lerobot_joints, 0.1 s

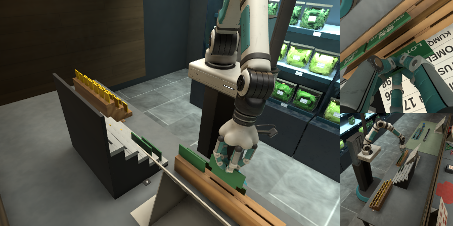R joints -44 29 105 -9 40 50, 476 363 151, 15 0 -99, 99 0 15, 12, tips 0 -9 147, 10 -3 148, 9 14 146, -9 14 147, -11 -4 148. Torso joints 748. Base. Camera 925 573 627, -58 -61 -55, -74 68 3
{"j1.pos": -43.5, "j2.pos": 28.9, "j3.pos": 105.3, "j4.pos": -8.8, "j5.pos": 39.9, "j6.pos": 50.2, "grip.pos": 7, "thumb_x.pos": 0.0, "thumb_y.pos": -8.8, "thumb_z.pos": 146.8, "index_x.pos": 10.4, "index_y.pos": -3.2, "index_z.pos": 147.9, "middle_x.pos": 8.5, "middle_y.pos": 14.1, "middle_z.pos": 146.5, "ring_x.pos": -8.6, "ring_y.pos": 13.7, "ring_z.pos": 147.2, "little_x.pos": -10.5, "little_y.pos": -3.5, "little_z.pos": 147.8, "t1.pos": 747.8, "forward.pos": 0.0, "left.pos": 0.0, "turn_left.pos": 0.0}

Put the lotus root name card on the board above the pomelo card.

{"j1.pos": -43.1, "j2.pos": 23.0, "j3.pos": 108.4, "j4.pos": -7.5, "j5.pos": 42.9, "j6.pos": 48.5, "grip.pos": 0, "thumb_x.pos": 0.0, "thumb_y.pos": -5.5, "thumb_z.pos": 145.1, "index_x.pos": 4.4, "index_y.pos": -0.2, "index_z.pos": 143.9, "middle_x.pos": 6.3, "middle_y.pos": 9.3, "middle_z.pos": 144.2, "ring_x.pos": -5.9, "ring_y.pos": 8.1, "ring_z.pos": 144.6, "little_x.pos": -4.5, "little_y.pos": -0.5, "little_z.pos": 143.8, "t1.pos": 747.8, "forward.pos": -0.1, "left.pos": 0.2, "turn_left.pos": 0.0}
